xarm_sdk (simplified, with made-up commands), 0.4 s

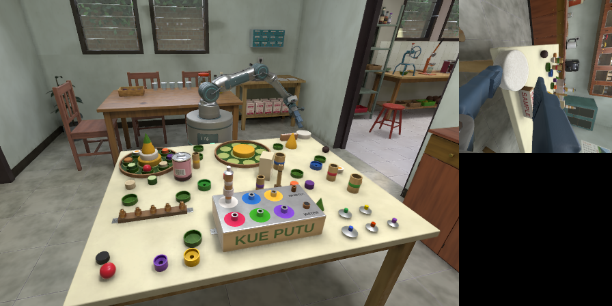R -23 682 104, 89 22 -40, 45 -28 85, 59. Base. Camera 1707 194 694, -89 -2 -45, -3 100 1
arm.set_servo_cartesian([-22.8, 682.2, 103.9, 115.2, -20.2, 94.9])
arm.set_gripper_position(555)
base.move(0.0, 0.0, 0.0)

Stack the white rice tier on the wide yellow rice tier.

arm.set_servo_cartesian([-40.5, 682.5, 83.6, 100.7, -10.4, 102.7])
base.move(-0.1, 0.1, 0.0)
